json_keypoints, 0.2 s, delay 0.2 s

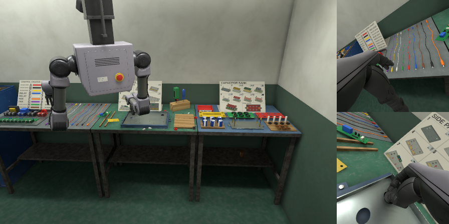R 519 -279 817, 7 1 -100, 100 -2 7, 0, tips 15 40 123, 21 56 125, 5 43 74, -11 40 66, -27 38 60. L 462 309 1008, 0 0 -100, -100 0 0, 96, tips 15 12 123, 26 -105 124, 5 -106 125, -16 -106 122, -40 -102 103. Base. Camera -1214 204 1599, 82 -40 -40, -44 -90 -1
{"right": {"points": [510.4, -280.1, 937.1, 508.6, -278.6, 816.7, 528.6, -279.0, 818.1], "thumb": [15.1, 39.5, 123.3], "index": [21.3, 56.4, 125.1], "middle": [5.0, 43.3, 74.0], "ring": [-11.3, 40.2, 66.2], "little": [-27.0, 37.6, 59.7]}, "left": {"points": [462.1, 308.7, 1128.2, 404.3, 308.7, 1008.1, 520.3, 308.9, 1008.4], "thumb": [15.0, 12.0, 123.1], "index": [25.9, -105.4, 124.4], "middle": [5.0, -106.2, 125.3], "ring": [-16.1, -106.3, 121.7], "little": [-39.7, -102.0, 103.2]}, "base": [0.0, 0.0, 0.000]}

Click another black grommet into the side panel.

{"right": {"points": [507.5, -280.4, 956.2, 494.1, -278.8, 835.4, 532.8, -279.5, 837.3], "thumb": [14.1, 19.4, 125.4], "index": [22.3, 63.4, 125.1], "middle": [5.0, 42.8, 74.2], "ring": [-11.3, 40.2, 66.9], "little": [-27.0, 37.6, 60.5]}, "left": {"points": [459.7, 309.3, 1127.6, 401.7, 309.4, 1007.6, 517.7, 309.5, 1007.6]}}
